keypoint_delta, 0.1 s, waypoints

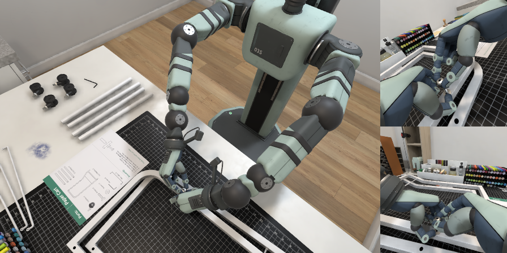R -6 645 237, 48 66 -57, -73 -6 -68, 3, tips 13 28 105, 14 49 106, 6 37 56, -9 35 50. L -4 688 234, -21 87 44, 91 1 41, 9, tips 15 -24 91, 15 -55 91, 5 -37 63, -9 -34 56. Camera 724, 2 81 58, 100 -3 0

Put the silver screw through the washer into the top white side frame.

R500500500496500497503500503t500506498i501495498m500500499r500500499 L499500500496501497505501501t500496500i501504501m500500500r500500500
